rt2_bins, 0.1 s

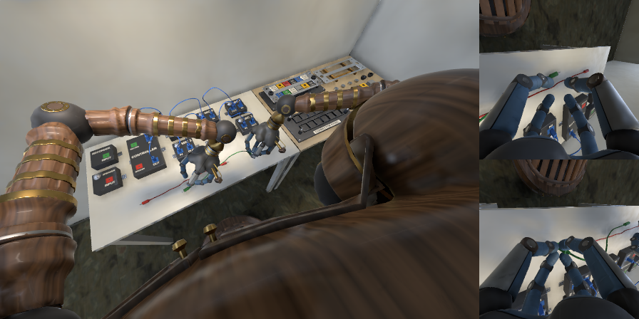R 426 -281 63, -1 46 -89, 69 64 32, 12, tips 0 -14 177, 16 -3 177, -3 17 178, -13 0 175. L 418 35 97, -2 64 -77, -72 52 46, 36, tips 0 28 179, 28 0 179, 0 -27 178, -28 0 179. Base. Camera 93 -34 759, 42 -21 -88, -46 -89 0

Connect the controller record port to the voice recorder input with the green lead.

0 128 128 127 129 128 128 255 128 128 128 128 128 128 128 128 128 128 128 128 128 126 127 134 128 128 209 128 128 128 128 128 128 128 128 128 128 128 128 128 128 128
